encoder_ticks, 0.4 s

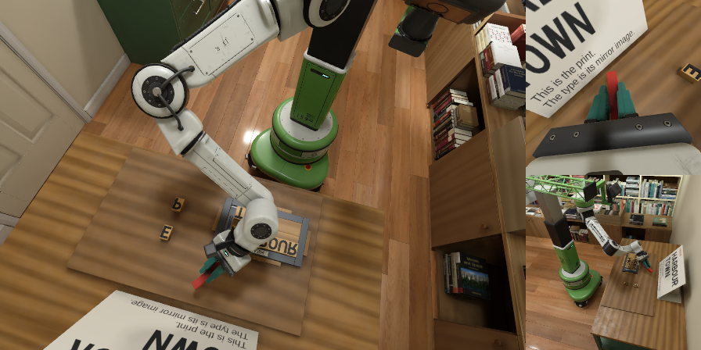R joints 33 78 -132 107 16 -81 -53, 888 52 100, 69 -28 -67, -37 -93 0, 19. Torso joints 574. Base. Camera 862 155 794, -38 -16 -91, -49 87 6
2424,2931,550,3268,2231,1132,1451,19,574,0,0,2048

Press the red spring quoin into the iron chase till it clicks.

2614,2907,482,3411,2037,1238,1291,0,574,0,0,2048
